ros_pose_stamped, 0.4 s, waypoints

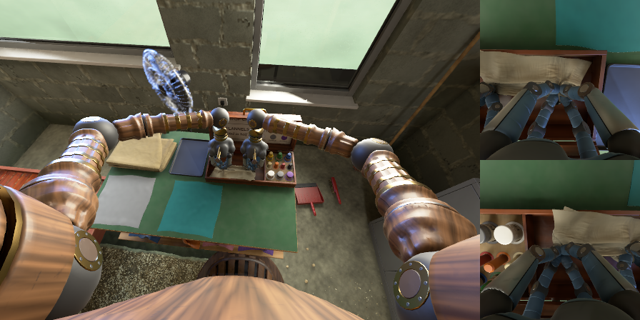R 589 -29 878, -23 0 -97, 68 71 -17, 2, tips 0 -7 178, 11 1 179, -2 15 177, -8 3 177. L 589 126 878, -23 0 -97, -69 71 16, 7, tips 0 11 178, 13 1 178, 1 -15 180, -12 -1 179. Camera 105 3 1708, 53 4 -85, 7 -100 0
right_pose: {position: {x: 0.5890, y: -0.0286, z: 0.8783}, orientation: {x: -0.378, y: -0.918, z: 0.046, w: 0.108}}
right_gripper: {position: 0.0017}
right_thumb: {thumb_x: 0.0000, thumb_y: -0.0067, thumb_z: 0.1783}
right_index: {index_x: 0.0110, index_y: 0.0013, index_z: 0.1787}
right_middle: {middle_x: -0.0020, middle_y: 0.0145, middle_z: 0.1771}
right_ring: {ring_x: -0.0083, ring_y: 0.0028, ring_z: 0.1775}
left_pose: {position: {x: 0.5894, y: 0.1263, z: 0.8778}, orientation: {x: 0.380, y: -0.918, z: -0.043, w: 0.105}}
left_gripper: {position: 0.0070}
left_thumb: {thumb_x: 0.0000, thumb_y: 0.0114, thumb_z: 0.1785}
left_index: {index_x: 0.0129, index_y: 0.0005, index_z: 0.1781}
left_middle: {middle_x: 0.0014, middle_y: -0.0152, middle_z: 0.1797}
left_ring: {ring_x: -0.0121, ring_y: -0.0011, ring_z: 0.1794}

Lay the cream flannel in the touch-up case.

right_pose: {position: {x: 0.6163, y: -0.0287, z: 0.8735}, orientation: {x: -0.383, y: -0.921, z: 0.027, w: 0.067}}
right_gripper: {position: 0.0000}
right_thumb: {thumb_x: 0.0000, thumb_y: 0.0169, thumb_z: 0.1619}
right_index: {index_x: -0.0230, index_y: -0.0003, index_z: 0.1529}
right_middle: {middle_x: -0.0003, middle_y: -0.0162, middle_z: 0.1561}
right_ring: {ring_x: 0.0231, ring_y: 0.0002, ring_z: 0.1534}
left_pose: {position: {x: 0.6165, y: 0.1263, z: 0.8741}, orientation: {x: 0.381, y: -0.922, z: -0.025, w: 0.064}}
left_gripper: {position: 0.0001}
left_thumb: {thumb_x: 0.0000, thumb_y: -0.0119, thumb_z: 0.1629}
left_index: {index_x: -0.0194, index_y: 0.0004, index_z: 0.1540}
left_middle: {middle_x: -0.0004, middle_y: 0.0207, middle_z: 0.1535}
left_ring: {ring_x: 0.0247, ring_y: -0.0002, ring_z: 0.1524}
